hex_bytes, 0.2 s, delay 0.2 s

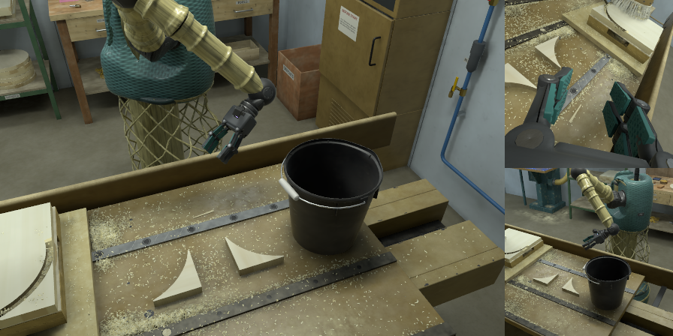R -108 809 1083, -60 56 -57, -72 -7 69, 55. Camera 1052, 0 63 78, 100 0 0

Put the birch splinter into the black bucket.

6BC7F59DA7277539178D2
